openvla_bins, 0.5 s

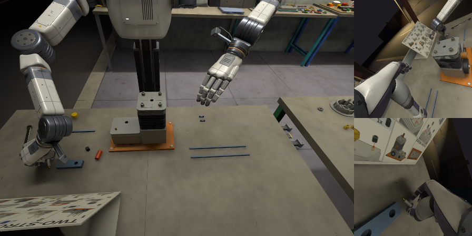R -505 166 644, -24 44 87, -82 39 -43, 11, tips 15 28 124, 15 65 125, 6 44 74, -10 41 66, -21 39 60. L 116 -83 578, -16 77 61, 63 -40 67, 96, tips 15 19 119, 21 -112 121, 4 -112 122, -12 -113 118, -28 -111 98. Base. Camera 626, 5 -69 -72

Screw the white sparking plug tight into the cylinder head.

128 130 131 128 128 128 17 128 132 128 128 124 128 128 128 128 128 128 128 128 128 128 128 128 128 128 128 128 255 128 128 128 128 128 128 128 128 128 128 128 128 128 128 128 128 128 128
